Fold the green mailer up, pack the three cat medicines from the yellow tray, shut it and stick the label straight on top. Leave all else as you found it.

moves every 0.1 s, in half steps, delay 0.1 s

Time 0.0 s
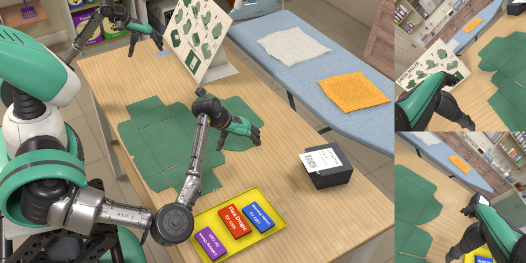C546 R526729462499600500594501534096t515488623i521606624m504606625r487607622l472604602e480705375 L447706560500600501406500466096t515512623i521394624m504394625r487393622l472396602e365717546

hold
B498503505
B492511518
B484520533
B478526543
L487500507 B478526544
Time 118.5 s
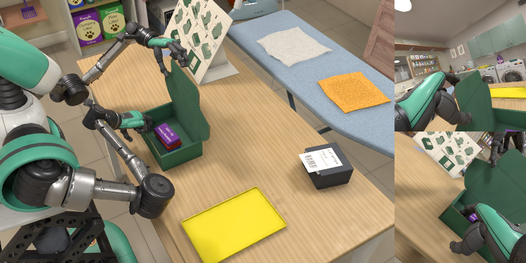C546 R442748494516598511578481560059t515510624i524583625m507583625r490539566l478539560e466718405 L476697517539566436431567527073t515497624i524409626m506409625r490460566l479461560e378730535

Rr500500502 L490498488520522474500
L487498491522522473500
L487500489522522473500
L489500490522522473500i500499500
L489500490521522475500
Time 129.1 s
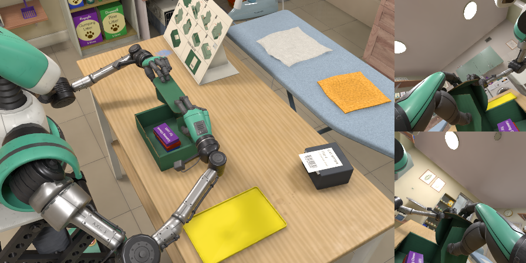C546 R484711476463545581486411543073t518503625i524591625m506591625r490541567l478540560e460716361 L465710514546544423473590536072t514497624i524410625m506409625r490459566l478461559e365734536

Rt498500500
R496510503502500496500t497500500 L500514491501502498500
R486516497507500486500e485522499 L489520486506502487500
R475520492512498477500t497500500r500499499e475534496 L479524480512502477500
R471522490514498471500t497500500e470540498 L474528476514502471500
R471524490515498470500e470538498 L474530476516502472500
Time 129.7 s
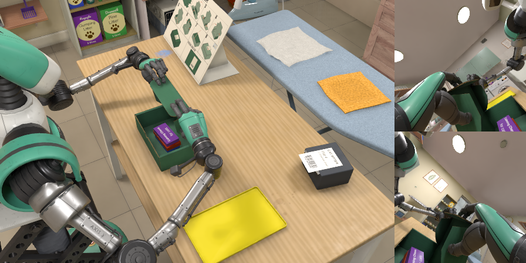C546 R481713474468544584476411538074t516503625i524591625m506591625r490540566l478540560e458720360 L461711513551543426484590541072t515497624i524410625m506409625r490459566l478461559e362736535

R473526491515500470500r501499499e466538501 L476532477516502472500
R475528492515500470500e464538504 L478534478516502472500
R475530492516498468500e465540507 L479536479516504472500
R477532493516498468500e467536508 L483538480516504472500
R479532494516498468500t498502499 L484540483516502472500
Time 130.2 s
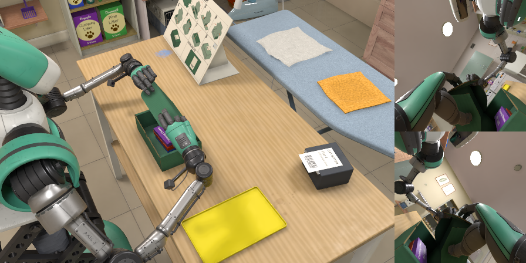C546 R474718471480539590452416526075t515501625i524591625m506591625r491539565l478540560e449728359 L454717509562537431508585553072t515497624i524410625m506409625r490459566l478461559e356741530

R480532495515500470500r499501501 L487540482516502472500
R480534495515498470500t499503500r499501501 L486542484516502472500
R484530496513498473500 L488532487513502475500
R489518499506498483500r500501501 L495520493509502487500
Rt501503500 L500510496504502496500
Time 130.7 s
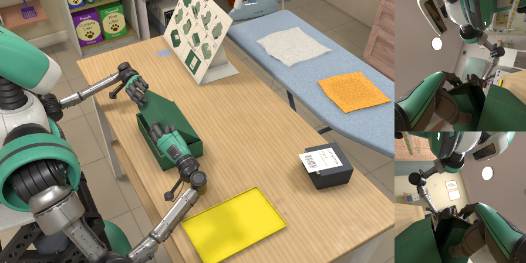C546 R470725469488532594433428516075t513501624i524591625m506591625r490540565l478540560e442734359 L451725507570529435527573562072t515497624i524410625m506409625r490459565l478461559e353744524

R500500504501500498500t501504500
hold
Rt501504501
R499500502498500499500
R498498499493506496500t501503501 L498500499506492505500t500501501i499498501m500500501
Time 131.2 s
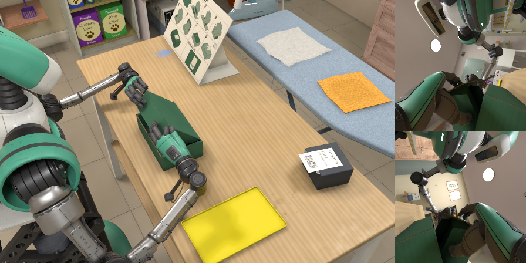C546 R470726469489532594432429516074t514502624i524591625m506591625r490540566l478540560e442734359 L451725507570529435529572563072t515497624i524410625m506409625r490459565l478461559e353744524

R496496496486516493500 L496496500513482509500t500506501i500493501m500494501r500500501l501500501
R495492493482522491500t501503500 L491494500520476510500t500511500i499492501m500490500
R494492490480524490500 L487490503520478510500t500510499i500491499m500491499
R496494494486516493500t501502500 L479474521514484507500t501507499i500494499m500494499
R499498497t501501500 L472452542506494505500m500498500
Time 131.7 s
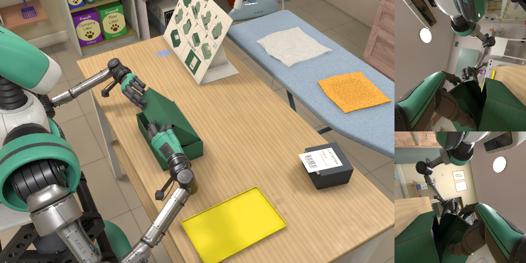C546 R469725467505544590431436535072t515504624i524592625m506591625r490541566l478540560e440729351 L449724508576541450514565575094t514508624i524400626m506398625r490459566l479461559e345743525

Rt501500500 L499442560504508511500t501500500
L542442563503518517500t500499500e583448580
Rt501500500e502496496 L583462553504524522500i500501500
Ri499499500m501500500 L599486534505524525500
Rt500499500 L604512512505524525500
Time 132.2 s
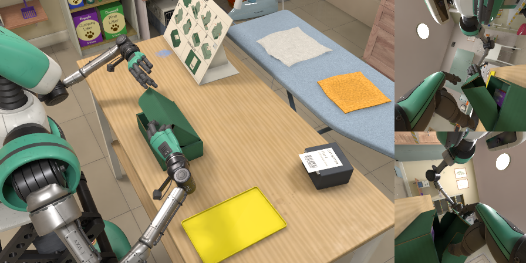C546 R469725467506545589431437537073t516504624i524592625m506592625r490541566l478540560e440728349 L456713520564553444514564576096t515509624i524398625m506397625r490459566l479461559e357734539

L604530494506522523500
Ri500498501 L599540471506520523500
Rm500499500 L589542451506520523500
R498500499497502505500 L574540428505518521500
R497502496493502514500i500498500 L558536411504518518500
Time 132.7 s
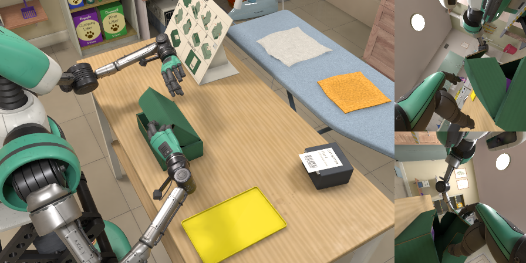C546 R469725467506545589431437537074t515503624i523592626m507592625r490541566l478540560e440727348 L479721515540566437515563576096t515509624i524398625m506397625r490459566l479461559e389720538

R497502496492502521500t500499500 L541534409506514514500
R498502495491500522500 L526534417505512512500
R497502496489500521500m499499500 L505536440503506508500
R496502496490500520500t500501500 L487534462
R486500484489502521500m499498500 L481524484500500500500
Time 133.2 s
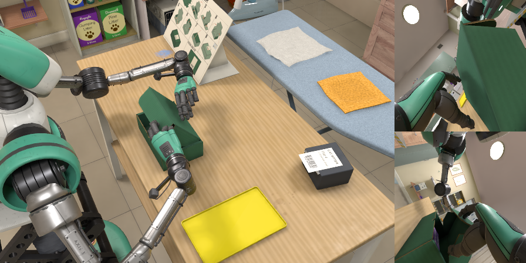C546 R469725466498553585443430543075t515502624i523591626m506593625r490541566l478540560e441725347 L486730496526572435516563576096t515509624i524398625m506397625r490459566l479461559e402717528

R472500470490502524500i500501500e487470460
R467508472493502519500m500498500e480474463 Le495500506
R472520488496504507500 L499502497
R484528501493510496500m501500500 Li503502501
R496536503483518494500
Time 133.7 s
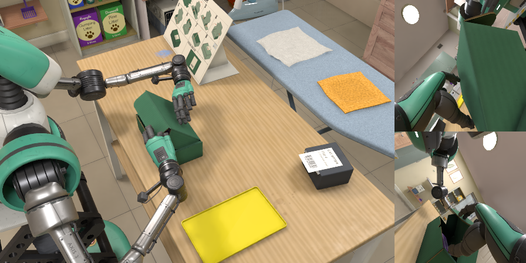C546 R462728461494557582454425548074t515502624i523591626m506591625r490541566l478540560e438721341 L484732494526571435516563576096t515509624i523397625m506397625r490459566l479461559e399720528

R513538504478516491500 L498502499504502497500
R526544511480510490500t502494500 L496504498509506496500i502502501
R529546514488504492500t504487500m500497500 L496504498512508495500
R522550513t502480500m499497500 L498508499512508495500
R513552515t501472501 L500510500512508495500i504499500
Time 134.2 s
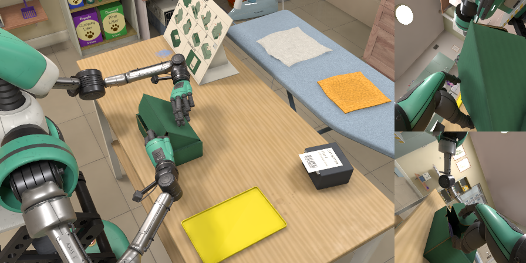C546 R465734460506568573454437562054t516523622i523591626m508593625r490541566l478540560e440715338 L483732493526574438521558579095t515509624i522400626m506397625r490459566l479461559e399719528

R508552515t501464501m498496500 L499512502514508494500
R504554515t502459501e492526512 L499512502514508494500i504498499
R503556517t505452500e492528512 L499514502517508493500i504497499
R499552515t509446498m498498500e488528510 L499514502518508491500i504497499
R508504506499500502500t513448499i500494500m498493501 L508504506497500501500
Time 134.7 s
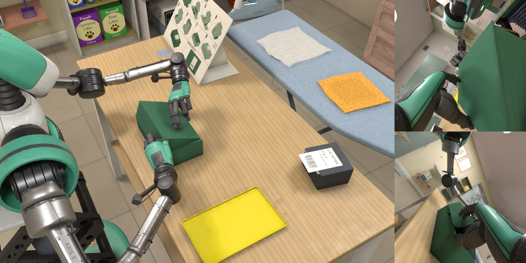C546 R464736460507568573453437562046t506530622i523591626m507590625r490541566l478540560e440714337 L482733493528579446528547584096t514509624i523399626m506397625r490459566l479461559e399719529

R506504505499500502500t517446495m499492500 Lt501499501
Rt520448493m499492500 Li503499500
R513522502t521455492 Li499500500
Rt522459492m499496500 Lt501498500
R512526499t523463493 Li498502500
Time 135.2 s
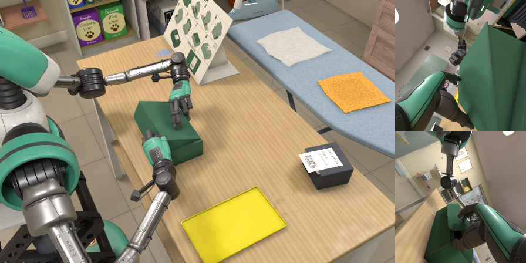C546 R463733461507567574451438561052t509517625i523585626m506583625r490541566l478540560e440713336 L482733494527578444527550582096t514509624i526396625m506397625r490459566l479461559e399719530

R509524500t523465494m500498500
R507522499t523468494 L504504502t502500500
R507520499t522471495m500499500 Li499502501
R505520498t521475496 Lt501501500
R504502502t497505501m499500501 Lt500501500
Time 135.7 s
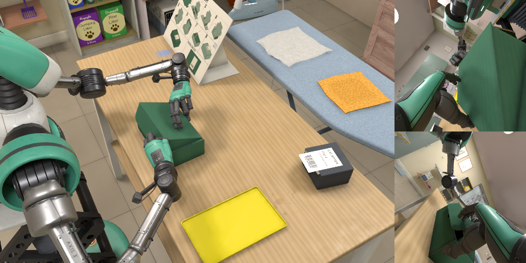C546 R464735460507568573452438562077t529492622i523585626m506583625r490541566l478540560e440714336 L483734494527578444527550582095t516508624i524398625m506397625r490459566l479461559e399719529

Rt487516504
Rt487515503
Rm500501500
Rt496504500 Lt500499500i501499500
R502498501504494506500m500502500 L503500504496494503500
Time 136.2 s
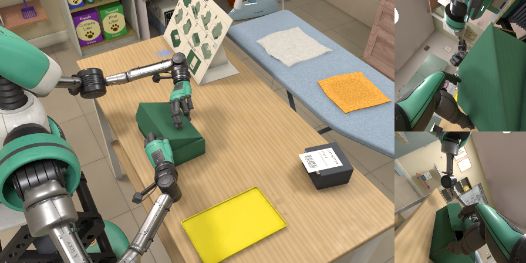C546 R464735460506568573453437562062t517507625i523585626m506583626r490541566l478540560e439714337 L483734494527578444527550582096t515509624i523399626m506397625r490459566l479461559e399719529

R500496500513484513500t498501500m500502500 L505498507491488504500
R498488499513482513500 L507498508488488505500
R493476496507490508500 L506498505488490505500
R493468496e508482493 L505496503488492505500
R495468497 L504496502489494504500
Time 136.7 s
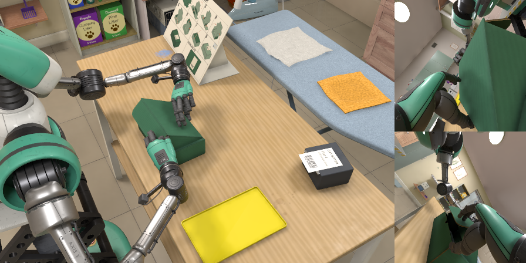C546 R463731460495562578453430553063t515508625i523585626m506586626r490541566l478540560e439719340 L484733495529575440518557580096t515508624i524398625m506397625r490459566l479461559e398720529

R497470501 L504496502491494504500i499500500
R504474502 L504498504490494506500
R504482502 L503500504493496505500
L502500501496498503500
hold
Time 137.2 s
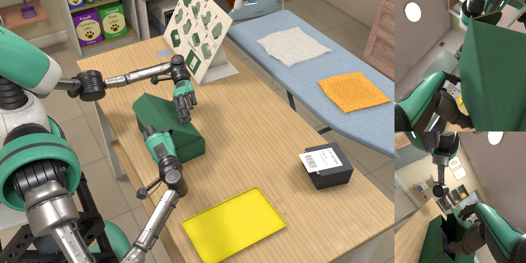C546 R463725460495563578453430553062t515508625i523585626m506586626r490541566l478540560e441716339 L485732496528571436512564576096t515508624i523398625m506397625r490459566l479461559e398721529

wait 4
L498500499
R500500500
hold
hold
R504506500503498499500
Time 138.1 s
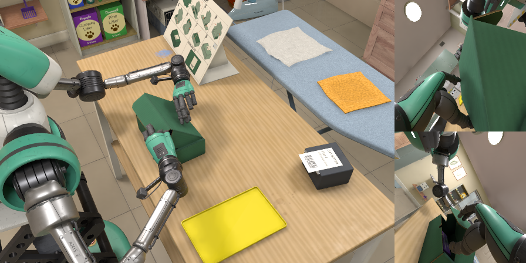C546 R463725460495562578453430553062t515508625i523585626m506586626r490541566l478540560e441716339 L485732495528571436512564576096t515508624i523398625m506397625r490459566l479461559e398721529

R509514500504498497500
R513520502498500495500
R513524506492504494500
R515522510489508495500
R516520513491508496500m500498500
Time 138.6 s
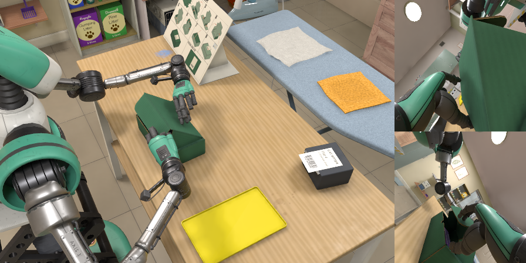C546 R466729461497564577451432555063t515508625i523585626m506587626r490541566l478540560e441717340 L485732495528571436512564576096t515508624i523398625m506397625r490459566l479461559e398721529

R518520513493504496500
R518520513495502497500
R513514509m500497500
hold
R502502501498500499500 Li501500500
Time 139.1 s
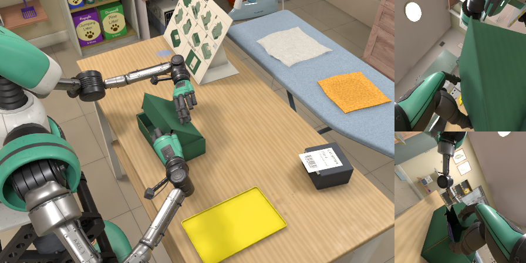C546 R470734463501567574451436559063t515508625i523585626m507587625r490541566l478540560e444718343 L485732495528571436512564576096t515508624i523398625m506397625r490459566l479461559e398721529

R500500500m499496500
Rm499496499
R501506503e503496499 L497502501505500498500
R503518504m499496499 L491504504512502495500
R504530502500500500500 L487506504518506491500
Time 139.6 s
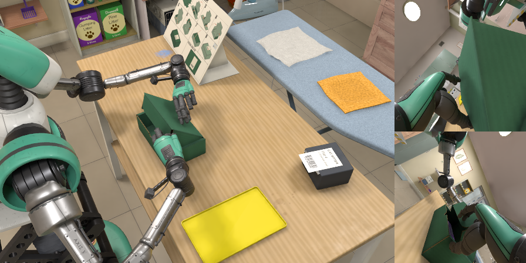C546 R470734464501568574450436559062t515508625i523585626m507585625r490541566l478540560e444718343 L485732496529572437513562577096t515508624i523397625m506397625r490459566l479461559e398721529

R498534499 L488508501521510490500i501501500
R496530498m499497500 L490508497520510492500i503502500
R495524497r500499500 L491508496519510494500i504501500
R493516496m499499501 L491510496519508494500i504500499
R491510496m499500501 L493510496518506491500i505499499
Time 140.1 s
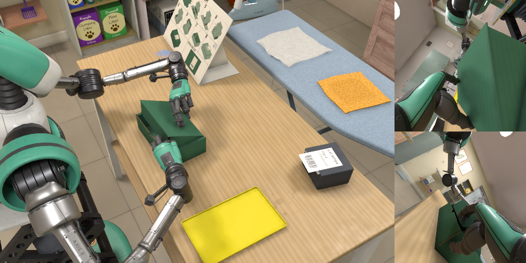C546 R469741463501567574450436559061t515508625i523585626m506583625r490540566l478540560e442721343 L483734496530579447522549585096t515509623i520399626m506397625r490459566l479461559e397721531

R493504496m499501501 L493510496513504491500i506497498
Rm500502500 Li506496498
R498498499m500503500 L496506500t501499500i507495497
Lt501498500i508494497
Rm499503500 Lt501499501i508493496
